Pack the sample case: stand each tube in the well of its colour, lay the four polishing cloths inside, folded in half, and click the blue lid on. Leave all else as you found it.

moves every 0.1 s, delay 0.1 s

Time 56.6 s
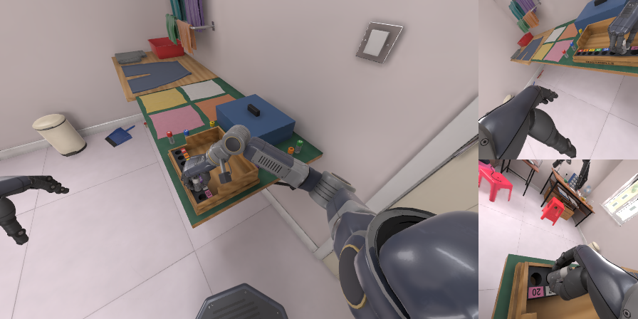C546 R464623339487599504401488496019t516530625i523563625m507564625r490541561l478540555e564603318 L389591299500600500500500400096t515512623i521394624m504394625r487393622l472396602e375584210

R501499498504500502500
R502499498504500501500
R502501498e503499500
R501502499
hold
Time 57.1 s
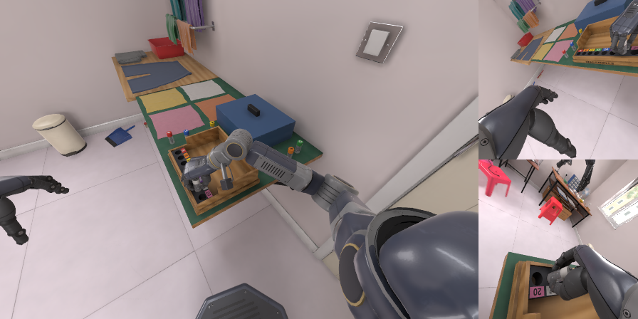C546 R464624339486598511401486495019t516530625i523563625m507564625r490541561l478540555e566604316 L389591299500600500500500400096t515512623i521394624m504394625r487393622l472396602e375584210

R501501499
R501501499
hold
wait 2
R501500499
R501501499
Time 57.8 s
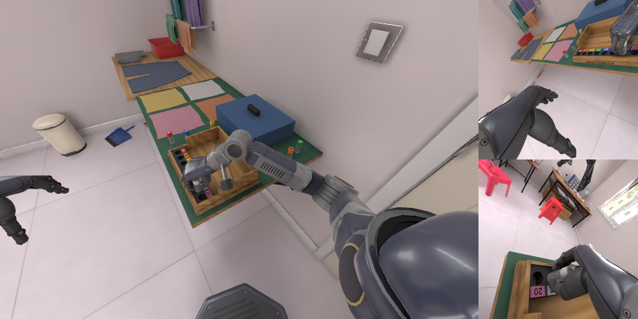C546 R464624339486598510401486495019t516530625i523563625m507564625r490541561l478540555e566604316 L389591299500600500500500400096t515512623i521394624m504394625r487393622l472396602e375583210

hold
R501501500
hold
R500501499
hold
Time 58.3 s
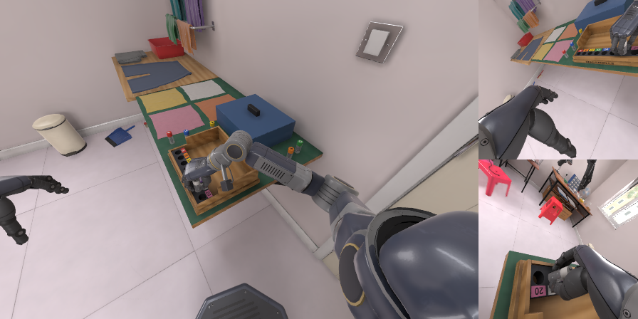C546 R464625339486598510401486495019t516530625i523563625m507564625r490541561l478540555e566604316 L389591299500600500500500400096t515512623i521394624m504394625r487393622l472396602e375583210

R501500499t499505499i500499500
hold
hold
Rt500502500i500499500m500499500
Rt500499500i500500499m500499500
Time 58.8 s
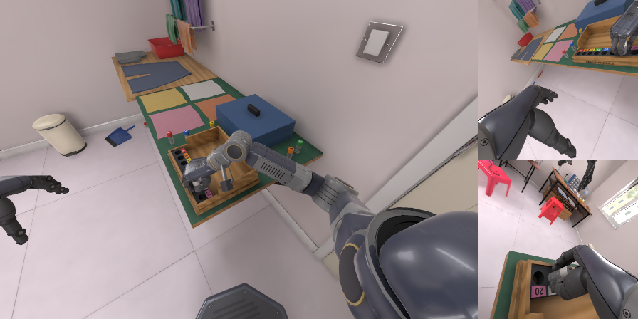C546 R464625339486598510401486495019t515531625i524563625m507565625r490541561l478540555e566605316 L389591299500600500500500400096t515512623i521394624m504394625r487393622l472396602e375584210

Rt500498500i500501500m500501500
Rt500497500i500503500m500503500
Rt500496500i500504500m500504499
Rt500495500i500504500
Rt500495500i500502500m500501500
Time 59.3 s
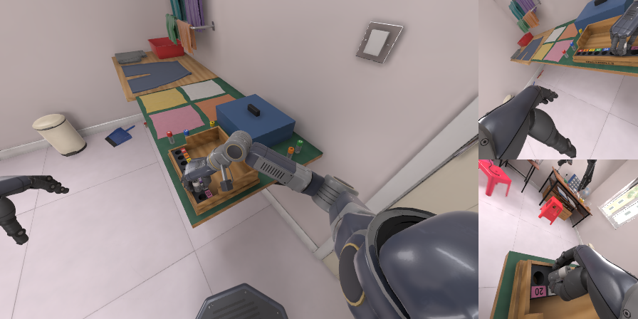C546 R464625339486598510401486495023t515529624i524566625m507568625r490541561l478540555e566605316 L389591299500600500500500400096t515512623i521394624m504394625r487393622l472396602e375584210

Rt500495500
hold
Rt500496501
Rt501497501
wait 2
R501493499t501490500i500506500m500505500r500500502l500500502
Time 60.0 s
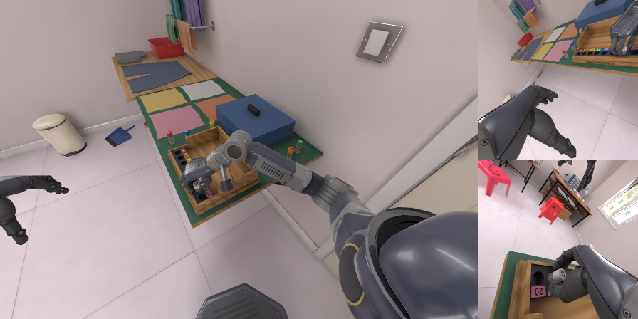C546 R464625339486598511401486495028t515525624i524568625m507569625r490541561l478540555e566604316 L389591299500600500500500400096t515512623i521394624m504394625r487393622l472396602e375584210

R501485499t501489500r500499503l501499503
R500476500499500498500t500495500r500499503
R500470501496501496500t499501500r500500502l501499502
R502470502494501492500t499503500r500500502
R505474503493501490500l500500501
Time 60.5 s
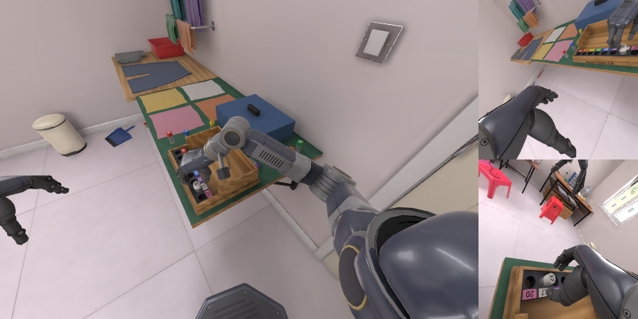C546 R464614339490599507401490496041t515518625i524574625m507574625r490541565l479539559e564599320 L389591299500600500500500400096t515512623i521394624m504394625r487393622l472396602e375583210

R515481506494502493500e499478511
R526489510497503497500t500501500e514490501
R533495513499504499500e522498495
R533498513500504500500
R533500513500504500500
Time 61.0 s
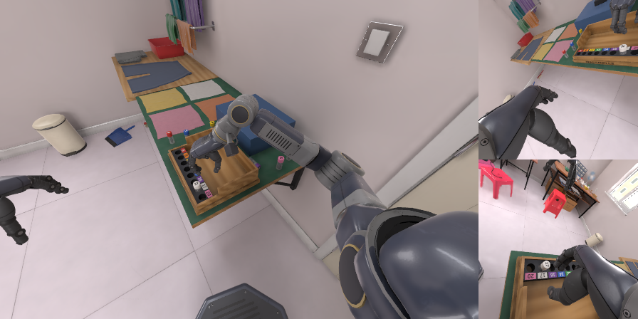C546 R476607344499600500400499502040t515519625i524574625m507574625r490541566l479539559e566590324 L389591299500600500500500400096t515512623i521394624m504394625r487393622l472396602e375583210

R533500513500503500500
R533500513500503500500
R533500513500504499500
R533500513500504499500e519500490
R533499513500503500500e519500489
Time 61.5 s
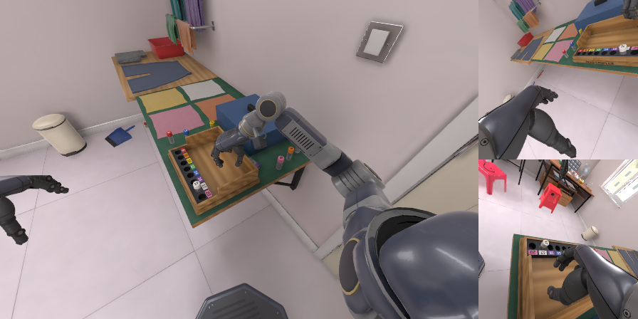C546 R493607351500600500400500509040t515519625i524574625m507574625r490541566l479539559e577593318 L389591299500600500500500400096t515512623i521394624m504394625r487393622l472396602e375583210

R533499513500503500500e517501489
R533500513500504500500e515501489
R533500513500504500500
R533499513500503500500
R533500513500503499500
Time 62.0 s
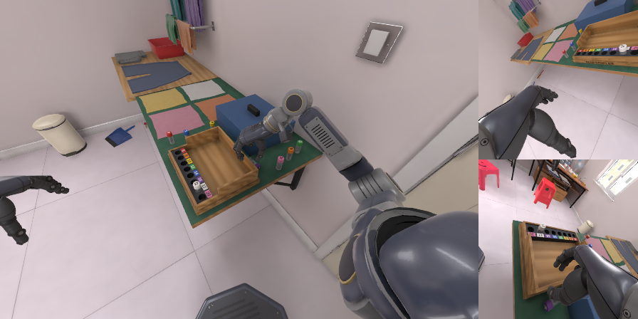C546 R511608358499600500401499515040t515519625i524574625m507574625r490541566l479539559e587593312 L389591299500600500500500400096t515512623i521394624m504394625r487393622l472396602e375584210

R533500513500504499500
R533499513500504500500
R533499512500504500500e511496493
R533499513501503500500e511495493
R532501513501503500500e509496494
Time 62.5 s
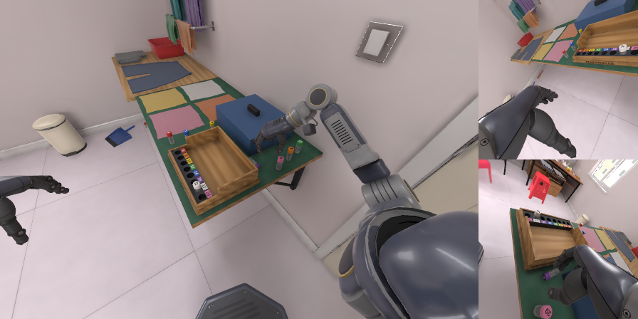C546 R529607365499600500403499522040t515519625i524574625m507574625r490541566l479539559e592593307 L389591299500600500500500400096t515512623i521394624m504394625r487393622l472396602e375584210

R530506512500504500500
R527512510500503499500
R517522506500502499500
R506530502
R501531499
